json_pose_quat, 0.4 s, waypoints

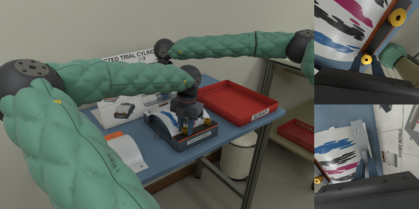R 887 -233 110, -1 1 -100, 100 -9 -1, 11. L 672 -160 78, 0 0 -100, -97 -26 0, 28. Base. Camera 150 355 597, 70 -52 -49, -60 -80 -2
{"right": {"position": [0.887, -0.233, 0.110], "rotation": [0.006, -0.737, -0.676, 0.001], "gripper": 0.011}, "left": {"position": [0.672, -0.160, 0.078], "rotation": [0.001, 0.792, -0.610, 0.000], "gripper": 0.028}, "base": [0.000, 0.000, 0.000]}

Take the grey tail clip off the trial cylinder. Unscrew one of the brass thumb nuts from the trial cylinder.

{"right": {"position": [0.887, -0.233, 0.111], "rotation": [0.006, -0.737, -0.676, 0.000], "gripper": 0.000}, "left": {"position": [0.672, -0.159, 0.077], "rotation": [0.000, 0.980, -0.200, -0.003], "gripper": 0.015}}
